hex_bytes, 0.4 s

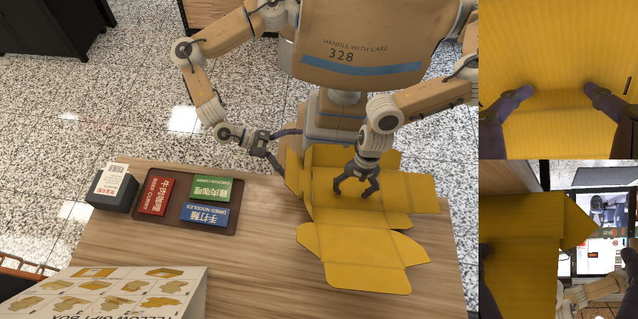R 115 799 479, 93 30 -20, 23 -7 97, 126, tips 0 -85 139, 0 81 142. L 277 863 370, -5 98 -20, 98 1 -19, 58, tips 0 38 146, 0 -37 146. Base. Camera 882, -7 86 50, 100 8 0

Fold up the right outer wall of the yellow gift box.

96D5958EC6FFA937980008007C97D88008497D88008008008008008007F6800800800800800800800800800
